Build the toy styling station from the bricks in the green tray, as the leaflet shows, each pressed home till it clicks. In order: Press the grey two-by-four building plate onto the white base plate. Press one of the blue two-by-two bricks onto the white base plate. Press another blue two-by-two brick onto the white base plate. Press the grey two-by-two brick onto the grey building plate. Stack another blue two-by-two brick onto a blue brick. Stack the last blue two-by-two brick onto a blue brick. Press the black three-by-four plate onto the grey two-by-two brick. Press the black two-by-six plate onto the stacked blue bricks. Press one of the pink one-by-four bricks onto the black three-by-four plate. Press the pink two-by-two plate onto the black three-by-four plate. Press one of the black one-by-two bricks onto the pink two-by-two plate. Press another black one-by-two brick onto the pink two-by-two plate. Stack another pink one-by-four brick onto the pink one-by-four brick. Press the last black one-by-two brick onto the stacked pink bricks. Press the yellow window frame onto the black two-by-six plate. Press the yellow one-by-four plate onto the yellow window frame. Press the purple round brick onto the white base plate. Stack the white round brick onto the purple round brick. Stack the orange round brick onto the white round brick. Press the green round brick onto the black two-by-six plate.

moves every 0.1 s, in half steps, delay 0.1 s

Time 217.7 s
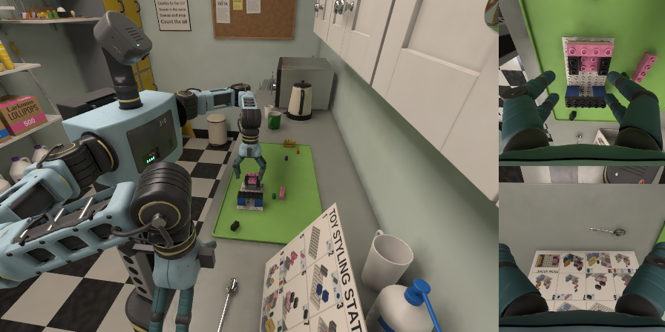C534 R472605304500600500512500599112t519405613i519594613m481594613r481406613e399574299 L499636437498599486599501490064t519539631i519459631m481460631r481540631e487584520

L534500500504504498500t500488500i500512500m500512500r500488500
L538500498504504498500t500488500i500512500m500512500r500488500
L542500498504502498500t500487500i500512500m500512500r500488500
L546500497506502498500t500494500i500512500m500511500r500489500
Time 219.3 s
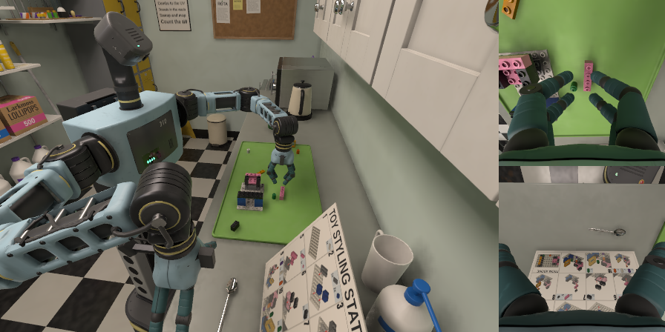C534 R472605304500600500512500599112t519405613i519594613m481594613r481406613e399575299 L529641436499600499598501482023t519519631i519481631m481481631r481519631e496584506

L512518501
L508516502
L502514502
L500510502
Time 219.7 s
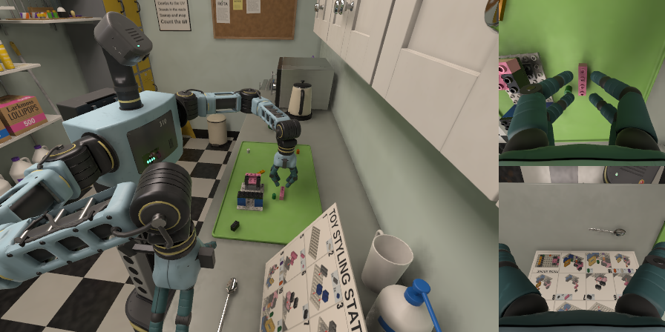C534 R472605304500600500512500599112t519405613i519594613m481594613r481406613e399575299 L531644436500600500598500481023t519519631i519481631m481481631r481519631e497586505

hold
hold
hold
L498508502t500502500i500498500m500498500r500503500
L500518502500502500500
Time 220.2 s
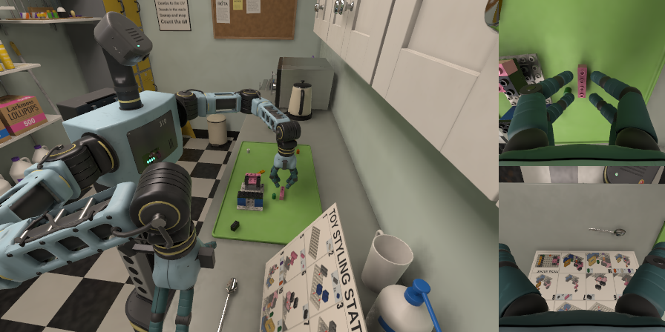C534 R472605304500600500512500599112t519405613i519594613m481594613r481406613e399575299 L531645436500600500598500481023t519519631i519481631m481481631r481519631e497586505

L500532502
L500540502r500501500
L498540502m500499500
L498530502
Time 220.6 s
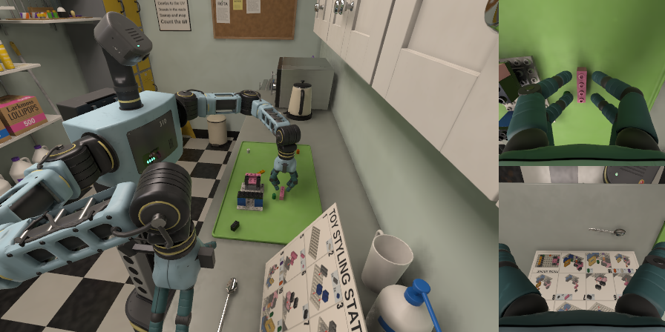C534 R472605304500600500512500599112t519405613i519594613m481594613r481406613e399575299 L531650436499600500598501481027t519521631i519479631m481479631r481522631e497588504

L498518500500500498500
hold
hold
hold
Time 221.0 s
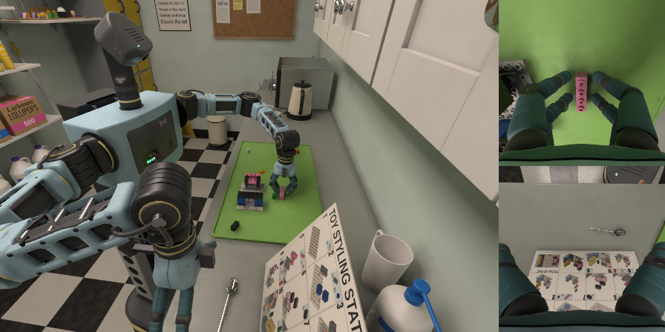C534 R472605304500600500512500599112t519405613i519594613m481594613r481406613e399575299 L531654436500600500598500481027t519521631i519479631m481478631r481522631e497589504

Lt500494500i500506500m500506500r500495500
hold
Lt500494500r500495500
Lt500494500i500506500m500506500r500495500
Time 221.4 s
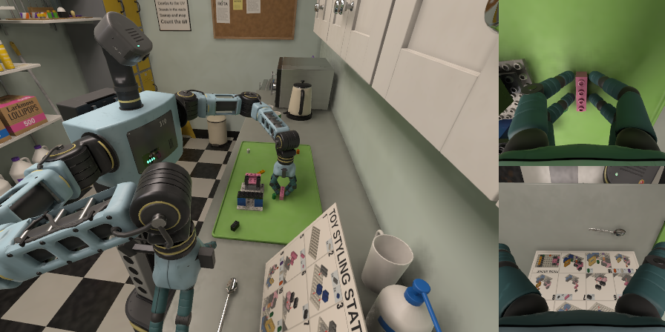C534 R472605304500600500512500599112t519405613i519594613m481594613r481406613e399575299 L531654436500600500598500481017t519516632i519483631m481483631r481518631e497589504

Lt500494500i500506500m500506500r500495500
Lt500498500i500503500r500495500
Lt500497499i500503499m500502499r500499500
L498500502t500489495i500515493m500514493r500487494
Lt500481491i500527486m500525486r500476487
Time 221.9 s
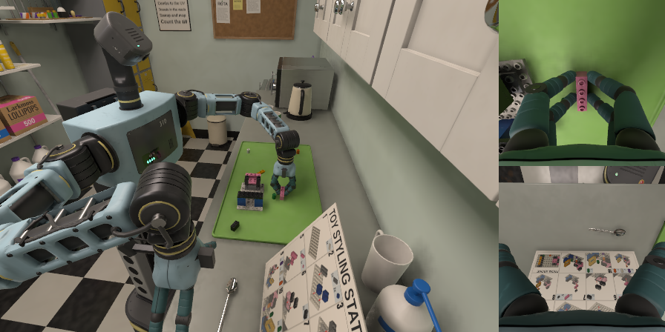C534 R472605304500600500512500599112t519405613i519594613m481594613r481406613e399575299 L531653436500600500598500481013t519514632i519485632m481486632r481515632e497589504

Lt500476487i500534479m500532480r500468481
L498496502t500477488m500531481
L498484502t500478488r500470482
L496466502500502500500
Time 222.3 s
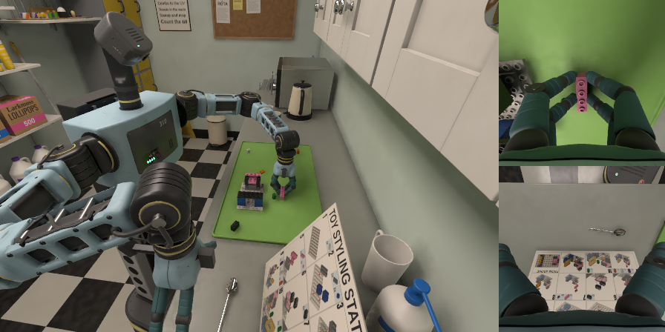C534 R472605304500600500512500599112t519405613i519594613m481594613r481406613e399575299 L531653436500600500598500481009t519512631i519487631m481488631r481513630e497589504

L490442505500514500500
L481422511500528500500
L467418516500550500500
L453424521500568500500
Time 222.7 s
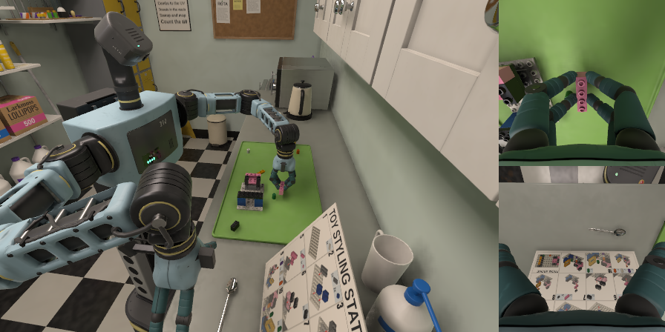C534 R472605304500600500512500599112t519405613i519594613m481594613r481406613e399575299 L529644437500600500596500471009t519512631i519486631m481488631r481513630e496585507

L444440527500584502500
L440454529502592502500
L438470530502596502500e480482537
L436480530500598502500e476488537
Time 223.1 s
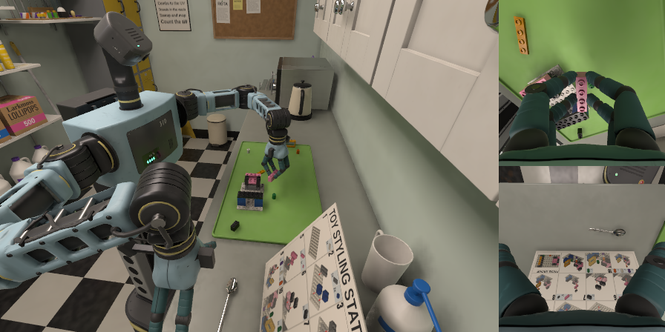C534 R472605304500600500512500599112t519405613i519594613m481594613r481406613e399575299 L522634440501600500577499436009t519512631i519486631m481488631r481513630e493583512

L434488530500600502500e474492537
L434492530500598502500
L440500527502590500500
L449510523502578502500
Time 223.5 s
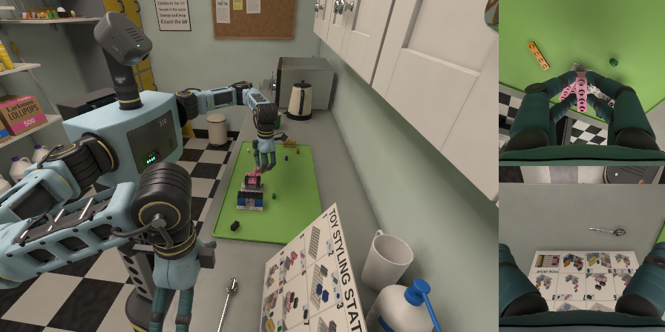C534 R472605304500600500512500599112t519405613i519594613m481594613r481406613e399574299 L511632445500600500529499404009t519512631i519486631m481488631r481513630e489581519

L465524518502554502500
L479530511500532502500
L490526505
hold
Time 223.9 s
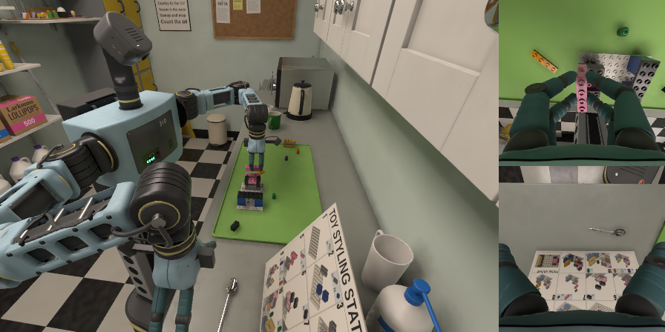C534 R472605304500600500512500599112t519405613i519594613m481594613r481406613e399574299 L505635448500600500493500400009t519512631i519486631m481488631r481513630e486582522

L498504502
hold
hold
L502502500502504498500
L502508498504508498500
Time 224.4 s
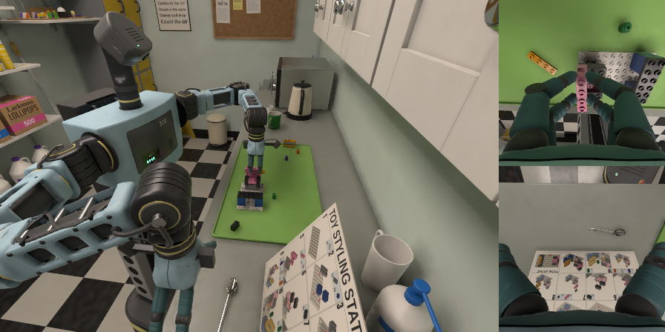C534 R472605304500600500512500599112t519405613i519594613m481594613r481406613e399574299 L504636448500600500491500400009t519512631i519486631m481488631r481513630e486583523

L502510498
L498508500
L496506502
L494506502
